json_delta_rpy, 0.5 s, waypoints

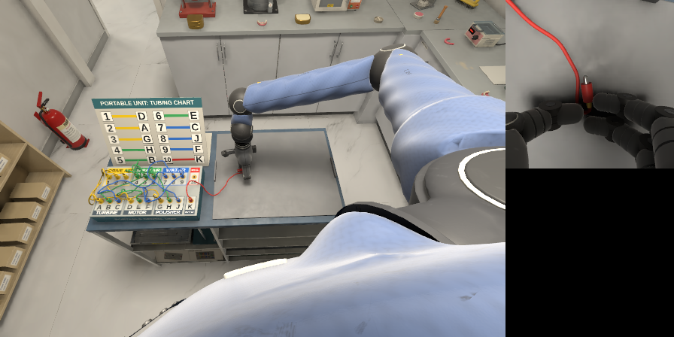R 626 -237 11, -1 -1 -100, 96 -27 0, 4, tips 0 -19 157, 15 13 159, -15 4 159. Base. Head -25 58. Camera 118 -36 906, 47 -22 -85, -43 -90 0

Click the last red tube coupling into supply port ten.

{"arm": {"position": {"x": 0.9, "y": 0.0, "z": -1.5}, "rotation": {"roll": 0.0, "pitch": -0.2, "yaw": 0.0}, "grip": 0.00, "thumb": {"thumb_x": 0.0, "thumb_y": 13.8, "thumb_z": -4.4}, "index": {"index_x": 0.0, "index_y": -11.7, "index_z": -4.3}, "middle": {"middle_x": 0.0, "middle_y": -8.5, "middle_z": -4.3}}, "head": {"pan": 0.1, "tilt": 0.0}}
